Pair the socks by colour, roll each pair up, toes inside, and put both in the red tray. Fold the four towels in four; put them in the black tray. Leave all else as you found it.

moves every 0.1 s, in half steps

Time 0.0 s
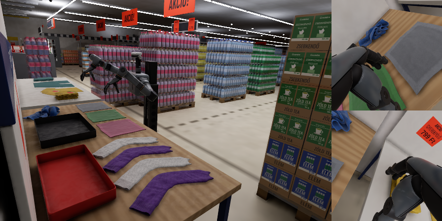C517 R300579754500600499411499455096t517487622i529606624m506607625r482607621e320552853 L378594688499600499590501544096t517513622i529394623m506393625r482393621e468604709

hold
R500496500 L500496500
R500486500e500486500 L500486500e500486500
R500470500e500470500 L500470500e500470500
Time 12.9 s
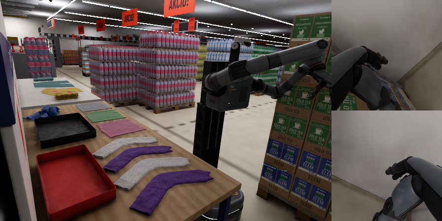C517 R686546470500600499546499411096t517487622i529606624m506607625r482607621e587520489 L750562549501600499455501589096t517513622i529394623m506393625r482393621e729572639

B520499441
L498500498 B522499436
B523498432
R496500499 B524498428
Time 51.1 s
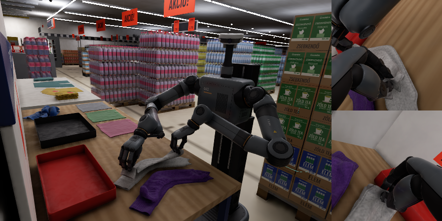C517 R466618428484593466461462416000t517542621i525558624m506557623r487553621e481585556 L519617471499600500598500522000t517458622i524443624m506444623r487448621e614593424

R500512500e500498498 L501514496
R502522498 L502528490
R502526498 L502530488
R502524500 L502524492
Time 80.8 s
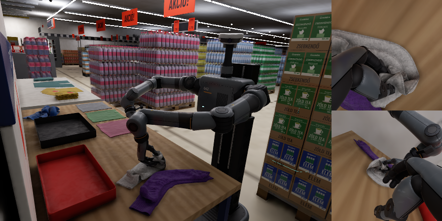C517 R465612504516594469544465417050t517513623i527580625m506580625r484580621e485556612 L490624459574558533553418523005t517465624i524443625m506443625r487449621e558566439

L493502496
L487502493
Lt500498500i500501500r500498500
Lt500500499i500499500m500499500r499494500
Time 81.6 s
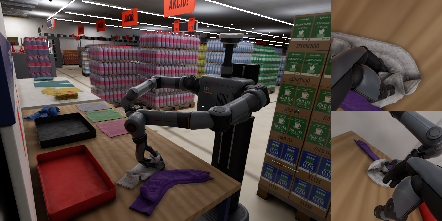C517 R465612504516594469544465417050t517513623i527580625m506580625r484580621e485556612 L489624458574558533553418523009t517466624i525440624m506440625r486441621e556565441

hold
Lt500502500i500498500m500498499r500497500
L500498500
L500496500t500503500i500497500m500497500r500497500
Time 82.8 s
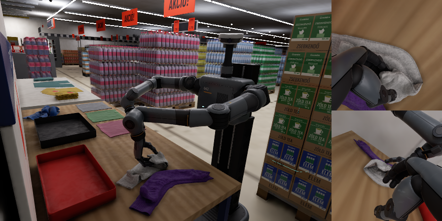C517 R465612503516594469544465417050t517513623i527580625m506580625r484580621e485556612 L486620457574558533553418523028t517475623i526431624m506431624r485430621e554564442

L477480491t500505500i500496500m500496500r500496500
L479482492
L487488495
hold
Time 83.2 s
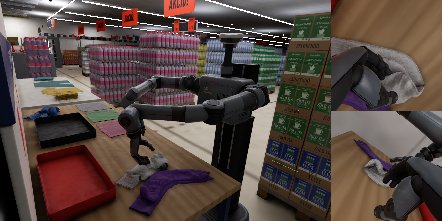C517 R465612504516594469544465417050t517513623i527580625m506580625r484580621e485556612 L483617456575558533553418523035t516479623i526428624m506427624r485427621e550561448

L500498498
hold
hold
hold
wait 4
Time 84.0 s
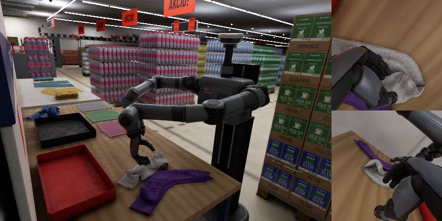C517 R465612504516594469544465417050t517513623i527580625m506580625r484580621e485556612 L483617455574558533553418523036t516479623i526428624m506427624r485427621e550560448

L504494503496500509500t500502500i500498500m500498500r500498500
L509486504490500520500t500503500i500497500m500497500r500497500e545496432
L513482505488498526500t500504500i500496500m500496500r500496500
L515484505491498525500
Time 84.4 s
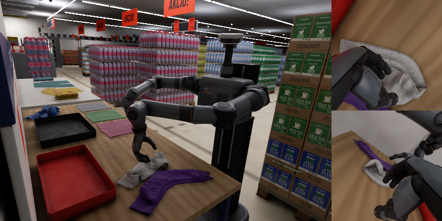C517 R465612503516594469544465417050t517513623i527580625m506580625r484580621e485556612 L484614456565571529564429529042t516482623i526424624m506424624r485424621e558560437

L513486507491498525500t500504500i500496500m500496500r500496500
L511488508489498524500
L512488509489498524500t500504500i500496500m500496500r500496500
L515490507489500522500i500498500m500498500
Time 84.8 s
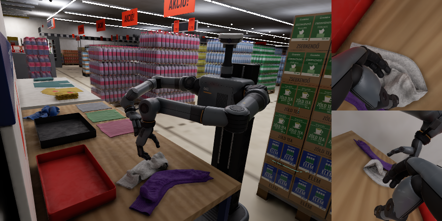C517 R465612504516594469543465417050t517513623i527580625m506580625r484580621e485556612 L487612458550584523576445536050t516486623i527420624m506420624r484420621e568560427

L515492507489500522500t501504500i500496500m500496500r500496500
L513494507489498522500t501502500i500498500m500498500r500498500
L513496507489498522500t500504500i500496500m500496500r500496500
L513498507489498522500t500502500i500498500m500498500r500498500
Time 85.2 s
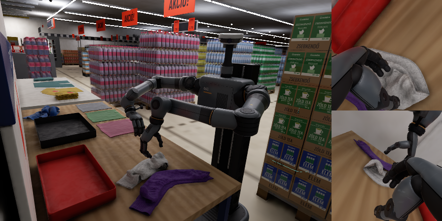C517 R465612504516594469544465417050t517513623i527580625m506580625r484580621e485556612 L489611459534593516583462540056t517490623i527417624m506417624r484416621e576561422

L514500509489498524500t500504500i500497500m500497500r500497500
L514500509488500526500t500502500
L517502508488500526500t500503500i500497500m500497500r500498500
L517504508487498526500e533506486
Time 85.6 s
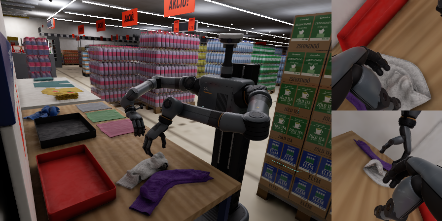C517 R465612504516594469544465417050t517513623i527580625m506580625r484580621e485556612 L492612460515599507588484544062t517493623i527414624m506414624r484414621e583563418

L518506510486498528500t500502500i500498500r500498500
L518506512486498530500t500502500i500498500m500498500r500498500
L518508512486498528500
L516510510487500526500t500502500i500498500m500498500r500498500
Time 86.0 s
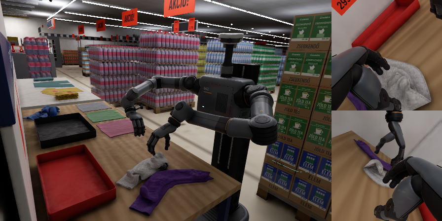C517 R465612504516594469544465417050t517513623i527580625m506580625r484580621e485556612 L495613462493600497589508546066t517494623i527412624m506412624r484412621e590566416

L514512509487500524500
L514512509487498522500t500502500i500498500m500498500r500498500
L511512506490498520500
L509512506492500517500t500502500i500498500m500498500r500498500
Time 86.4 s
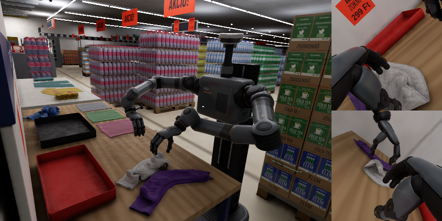C517 R465612504516594469544465417050t517513623i527580625m506580625r484580621e485556612 L497615464477597488586526545070t517496623i527410624m506410624r484410621e594572417

L507512504494500511500
L506514501496500507500e504506501
L502514500
L500516500
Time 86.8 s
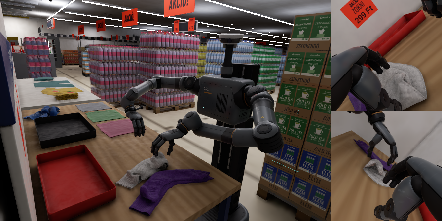C517 R465612504516594469544465417050t517513623i527580625m506580625r484580621e485556612 L497618464472595486584531544071t517497623i528409624m506409624r483409621e596574417

L500518500
L500520500
L500524500
L502526500
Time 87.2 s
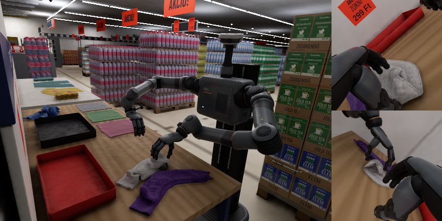C517 R465612504516594469544465417050t517513623i527580625m506580625r484580621e485556612 L497623464472595486584531544072t517497623i528409624m506409624r483409621e596576418

L502526500
L500524502
L500516500
hold
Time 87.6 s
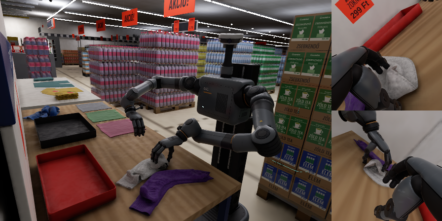C517 R465612504516594469544465417050t517513623i527580625m506580625r484580621e485556612 L497627464472595486584531544072t517497623i528409624m506409624r483409621e597579419

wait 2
Lt500501500
Lt500498500i500503500m500502500r500502500
Lt500495500m500501500
L500502500498500502500t500491500i500505500m500502500r500505500
Lt500489500i500506500m500504500r501506500
L498500500500500502500t500493500r501507500
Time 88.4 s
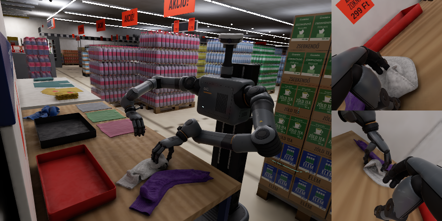C517 R465612504516594469544465417050t517513623i527580625m506580625r484580621e485556612 L497628464472595485584532544060t517490624i527414624m506411624r484414621e597579419

L498500500499500504500t501491500i499507500m500506500r501506500
L500502500t501492499i499507500m500506500r501506500e498496500
L500502500t500492499m500506500r500505499
L498500500498500502500t500493499i500506500m500506500r501506499
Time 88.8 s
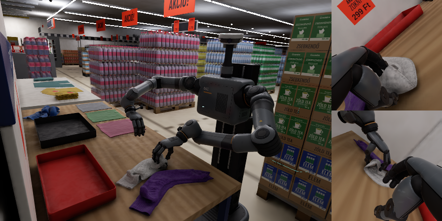C517 R465612504516594469544465417050t517513623i527580625m506580625r484580621e485556612 L497628464470594485583534544043t518480623i526422624m506418624r485421621e597579419

L500502500497500504500t500494500i500506500m500506500r501506500
L500502500t500495500m500505500
L500502500500500502500t500495500i500505500m500505500r500505500
L500500500500500502500t500495499i500505499m500505499r500505500
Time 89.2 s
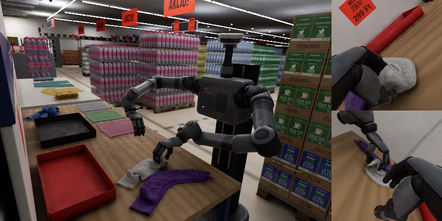C517 R465612504516594469544465417050t517513623i527580625m506580625r484580621e485556612 L497628464468593483583536543031t517474623i526428624m506425624r485427621e597579419

L500502500500500502500t500495499i500505499r500505500
L498502500500500502500t500496499i500504499m500504499r500505500
L500502500497500504500t500496499i500503500m500503500
L500500500497500505500i500503500
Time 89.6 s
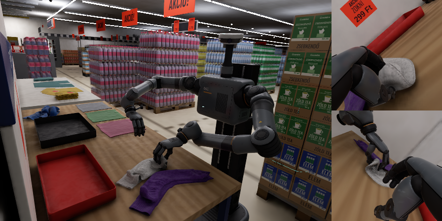C517 R465612504516594469544465417050t517513623i527580625m506580625r484580621e485556612 L497628463467593483582538543021t517469622i525433624m506430623r486433621e597580419

L500500500497500505500t500497500m500502501r500502500
L500500500497500505500t500497500i500503500m500502500r500502500
L502500500497500505500t500497500m500503500r500502500
L500500500497500505500t500496500i500503500m500503500r500503500
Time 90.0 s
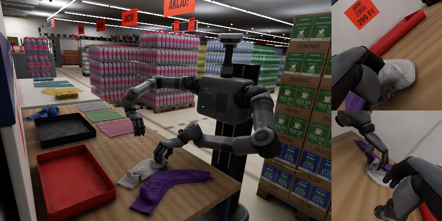C517 R465612504516594469544465417050t517513623i527580625m506580625r484580621e485556612 L497628463463591480580542542016t517466622i525436624m506432624r486435621e598581419

L500500500497500505500m500503500
L500502500497500505500t500496500i500503500m500503500r500503500
L500502500497500505500t500496499i500504499m500503500r500503500
L500500500499500506500m500503500r500503500
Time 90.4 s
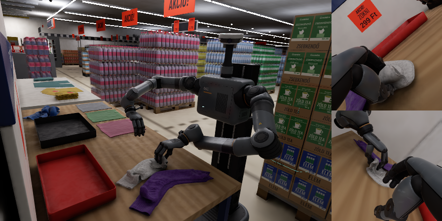C517 R465612504516594469544465417050t517513623i527580625m506580625r484580621e485556612 L496628463459589478578546541011t517464622i525438624m506435624r486438621e598582420

L500500500499500504500t500496499i500504499m500503500r500503500
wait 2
Lt501495499i500504500r500502500
Li500504499m500502499
hold
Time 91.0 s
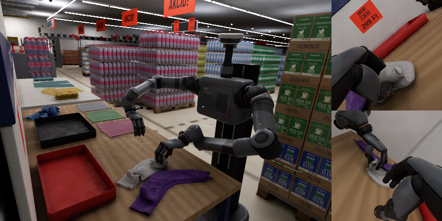C517 R465612504516594469544465417050t517513623i527580625m506580625r484580621e485556612 L496628463458588478578548541008t517463622i525440624m506438624r486442621e598583420

Lt501494499i500505499m500503500r500502500
Lm500502500
hold
Lm500503499r500502499
Lt500497499i500504499m500502499
Lt500498500i500503500m500502500
Lt500499500m500501500
Lt500499500i500502499r500501500
Lm500502500r500502500
L502494500503500495500
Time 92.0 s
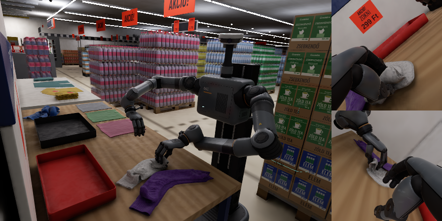C517 R465612504516594469544465417050t517513623i527580625m506580625r484580621e485556612 L496628463458588478578547541009t517465623i525440624m506440625r487445621e598582420

L504486501507500485500t500499500i500502500m500501500
L504480501510500482500
L502478500510500480500e490472490
L502482500510500480500r500501500e485472493
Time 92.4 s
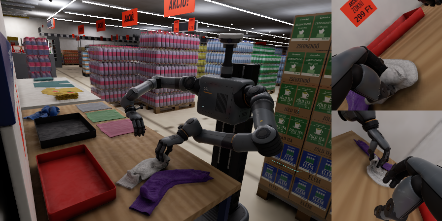C517 R465612504516594469544465417050t517513623i527580625m506580625r484580621e485556612 L498624464471594485584533544010t517466624i525440625m506440625r487446621e597578418

L500482500510500480500
L498482500513500478500
L498482500513500478500m500501500
L496482497511498476500
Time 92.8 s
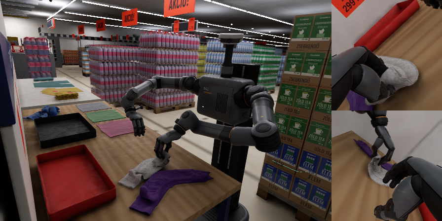C517 R465612504516594469544465417050t517513623i527580625m506580625r484580621e485556612 L498621464487599494588515546009t517466624i525440625m506440625r487446621e594573417

L495482497512498474500
L493482496513496474500
L493482496515496475500e475474501
L493484496516496473500e473474503
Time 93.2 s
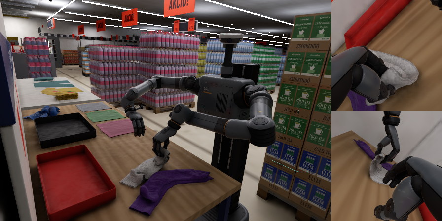C517 R465612504516594469544465417050t517513623i527580625m506580625r484580621e485556612 L497617464507600504587492548009t517466624i525441625m506440625r487446621e589568417

L491484494516494473500e470478506
L491488494515494475500
L491494494513494476500
L489498494513494476500
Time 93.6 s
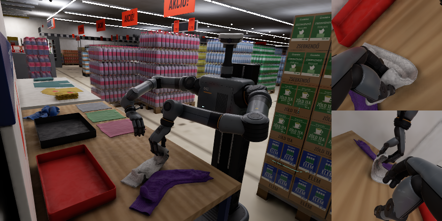C517 R465612504516594469544465417050t517513623i527580625m506580625r484580621e485556612 L496615463526595516581470550009t517466624i525441625m506440625r487446621e583565419

L488502491515494477500
L484504489515492479500
L482506486515492479500
L481506484514492480500
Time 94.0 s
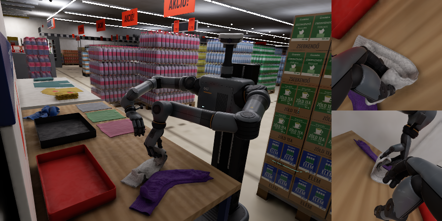C517 R465612504516594469544465417050t517513623i527580625m506580625r484580621e485556612 L493616461540587529571451550009t517466624i525441625m506440625r487446621e577564422

L481508484512494482500
L481508484510494484500
L481510484509494486500
L484510487508494489500
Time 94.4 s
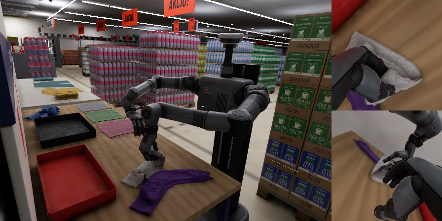C517 R465612504516594469544465417050t517513623i527580625m506580625r484580621e485556612 L489618458549579537562438548009t517466624i525441625m506440625r487446621e570564426

L486510487506494493500
L486512487505494495500
L486514487506494493500
L486516487505496495500
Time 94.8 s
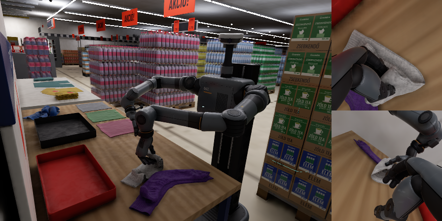C517 R465612504516594469544465417050t517513623i527580625m506580625r484580621e485556612 L486620455551574543557433548009t517466624i525441625m506440625r487446621e566565430

L488518489503496496500
L490520488503496496500
L490518488502496498500
L493512493
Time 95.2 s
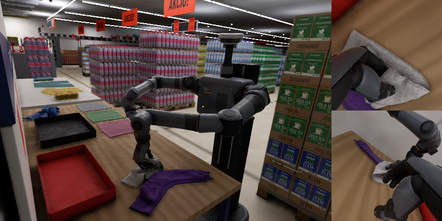C517 R465612504516594469544465417050t517513623i527580625m506580625r484580621e485556612 L483624453551572546554431548009t517466624i525441625m506440625r487446621e564566432

L498506498500498500500
L500500500
hold
hold
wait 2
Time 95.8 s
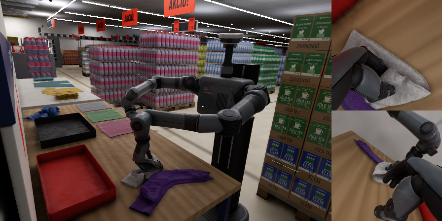C517 R465612504516594469544465417050t517513623i527580625m506580625r484580621e485556612 L483625453551572546554431548009t517466624i525441625m506440625r487446621e563567433

hold
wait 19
R495500495 L498500498490500510500
R489500492 L496500497481500521500t500499500i500501500r500498500
R488500489 L498500498479500522500t500502500i500498500m500498500r499493500e528494473
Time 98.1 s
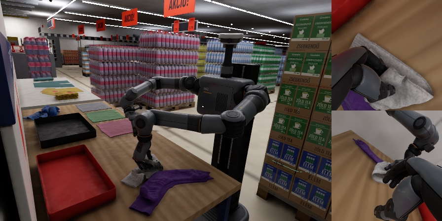C517 R464613502517594469544465417050t517513623i527580625m506580625r484580621e485557611 L482625452544581540560441554009t517466624i525440625m506440625r487445621e566567430

R488500489 L498500498479500522500r499493500
R486500489 L496500497481500523500t500504499i500495499m500496499r499492500
R486500489 L496500497483500521500t500501500i500499500m500499500r500497500
R486498489 L496500497484500517500t500505500i500497500m500497500r500495500
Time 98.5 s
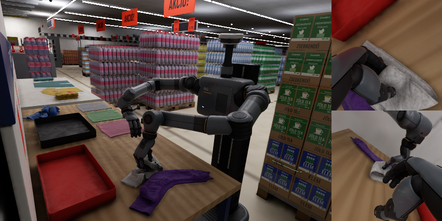C517 R460613500517594470544465417050t517513623i527580625m506580625r484580621e483560608 L481625451530592527568460561016t517469624i525437625m506437625r486437621e572566426

R488500489 L498502498485500515500t500503500i500498500
R486500491 L496502497487500516500t500504500i500496500m500496500r500495500
R486500489 L496502497487500516500t500501500i500498500m500498500r500499500
R486500489 L497502495487500516500t500504500i500495500m500495500r500496500
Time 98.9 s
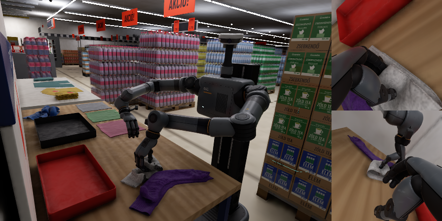C517 R457613498517594470544465417050t517513623i527580625m506580625r484580621e482562605 L480626450519597517572475565023t517473624i525434625m506434625r486433621e574567424

R486500489 L495502495487502514500t500502500i500498500m500498500r500498500
R484500489 L495502495487500514500t500505500i500495500m500495500r500495500
R484500489 L495502497489500514500t500501500i500499500m500499500r500498500
R484500487 L495502495489500512500t500505500i500495500m500495500r500495500
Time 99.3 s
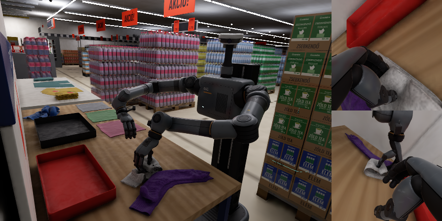C517 R454613495517594470544465417050t517513623i527580625m506580625r484580621e480564602 L478626448508599508574489566031t517477624i526430625m506430625r485429621e576568423

R484498487 L497502495490500510500t500501500i500499500m500499500r500499500
R486498489 L496502497492500509500t500506500i501494500m500494500r499494500
R486500489 L496502497494500507500t500502500i500499500m500499500r500499500
R486500489 L498502498495500505500t501508500i501494500m500494500r499494500e502496498
